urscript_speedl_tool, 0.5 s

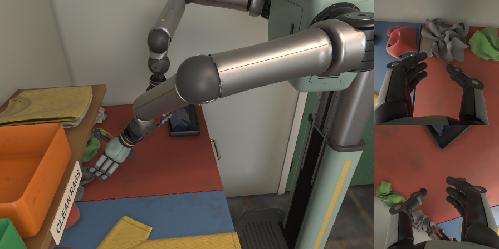R -138 568 932, -14 99 7, 85 15 -50, 39, tips 0 -29 145, 23 27 147, 0 27 147, -23 28 147. L -316 618 706, -72 69 -3, -5 0 100, 39, tips 0 29 145, 23 -27 147, 0 -27 147, -23 -27 147. Base. Camera 1511, -1 54 84, 100 3 0

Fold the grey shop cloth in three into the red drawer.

speedl(in_tool([0.000, 0.000, 0.000, 0.00, 0.00, 0.00]), a=5) # right
rq_move(176) # right
set_thumb([0.000, 0.000, 0.000]) # right
set_index([0.000, 0.000, 0.000]) # right
set_middle([0.000, 0.000, 0.000]) # right
set_ring([0.000, 0.000, 0.000]) # right
speedl(in_tool([0.014, -0.011, 0.073, -0.05, -0.07, 0.05]), a=5) # left
rq_move(182) # left
set_thumb([0.000, -0.002, 0.000]) # left
set_index([0.000, 0.000, 0.000]) # left
set_middle([0.000, 0.002, 0.000]) # left
set_ring([0.000, 0.002, 0.000]) # left
set_base([0.000, 0.000, 0.000])
